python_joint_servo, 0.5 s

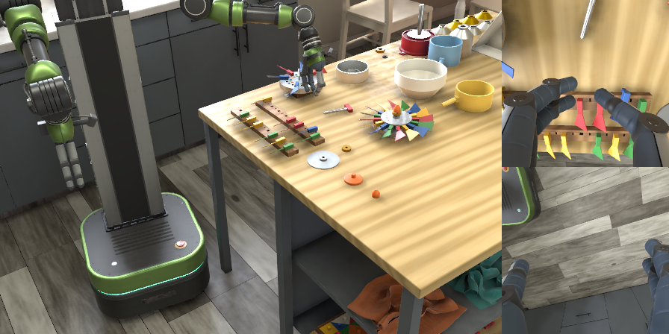R joints -4 55 20 3 -115 5, 660 -171 1046, 0 0 -100, 100 0 0, 126, tips 0 -75 146, 12 74 147, -12 74 147. L joints 65 11 73 35 -67 112, 334 632 920, -4 -1 -100, 99 10 -4, 19, tips 0 19 145, 12 -17 147, -12 -18 146. Torso joints 837. Base. Camera 1911 -129 1810, -78 26 -56, 35 93 -6
right.servo_j([-0.075, 0.958, 0.354, 0.053, -2.009, 0.080])
right.gripper.move(0.126)
right.move_thumb(0.000, -0.075, 0.146)
right.move_index(0.012, 0.074, 0.147)
right.move_middle(-0.012, 0.074, 0.147)
left.servo_j([1.133, 0.193, 1.278, 0.610, -1.166, 1.955])
left.gripper.move(0.019)
left.move_thumb(0.000, 0.019, 0.145)
left.move_index(0.012, -0.017, 0.147)
left.move_middle(-0.012, -0.018, 0.146)
torso.move(0.837)
base.move(0.000, 0.000, 0.000)

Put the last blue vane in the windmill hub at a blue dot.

right.servo_j([-0.075, 0.954, 0.363, 0.053, -2.013, 0.081])
left.servo_j([0.920, 0.266, 1.056, 0.611, -0.940, 2.014])
